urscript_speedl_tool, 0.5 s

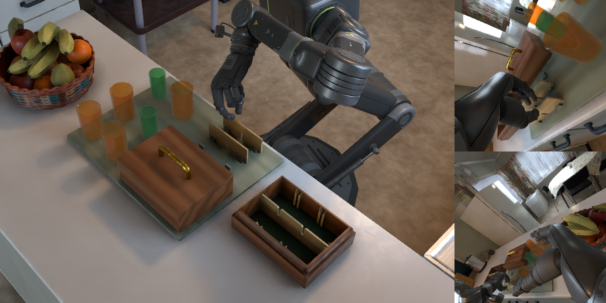R -205 737 1349, 55 19 -81, -83 2 -56, 96, tips 15 -12 123, 21 106 124, 4 106 125, -13 107 122, -28 104 102. L 31 959 1016, 24 89 -39, 71 11 69, 14, tips 15 -32 124, 23 -61 126, 6 -61 125, -10 -40 66, -21 -39 60. Base. Camera 1039, 1 73 68, 100 -2 0

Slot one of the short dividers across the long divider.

speedl(in_tool([0.001, -0.001, 0.001, 0.00, 0.00, 0.00]), a=5) # right
rq_move(0) # right
set_thumb([0.000, 0.000, 0.000]) # right
set_index([0.000, 0.000, 0.000]) # right
set_middle([0.000, 0.000, 0.000]) # right
set_ring([0.000, 0.000, 0.000]) # right
set_little([0.000, 0.000, 0.000]) # right
speedl(in_tool([0.001, 0.000, 0.003, 0.00, 0.00, 0.00]), a=5) # left
rq_move(219) # left
set_thumb([0.000, 0.000, 0.000]) # left
set_index([0.000, 0.000, 0.000]) # left
set_middle([0.000, 0.000, 0.000]) # left
set_ring([0.000, 0.000, 0.000]) # left
set_little([0.000, 0.000, 0.000]) # left
set_base([0.000, 0.000, 0.000])
